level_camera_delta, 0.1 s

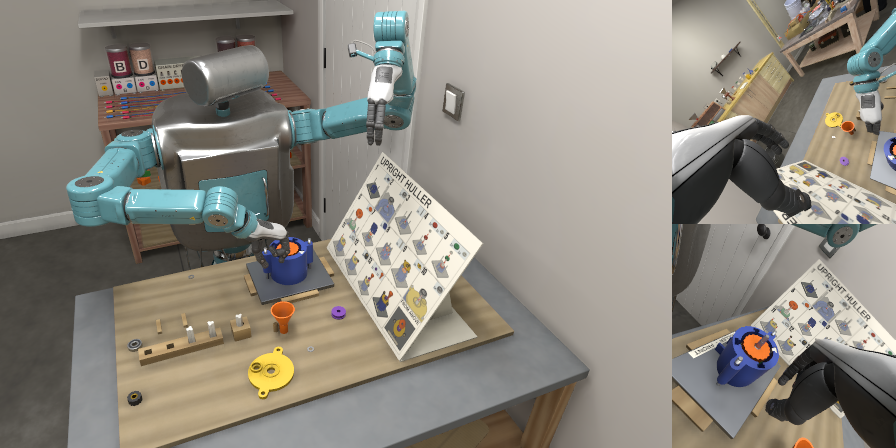R -143 742 953, 4 100 2, 89 -4 45, 14, tips 15 26 124, 15 68 126, 6 44 74. L 94 432 1020, 0 100 0, 14 0 99, 68, tips 15 -5 124, 23 -88 126, 7 -88 125. Base. Camera 881, 1 55 83, 100 -1 0

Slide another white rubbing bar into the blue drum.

R479507476500531501499t500500500i500500500m500500501 L500500500500500500501t500500500i500500500m500501500 B500500500
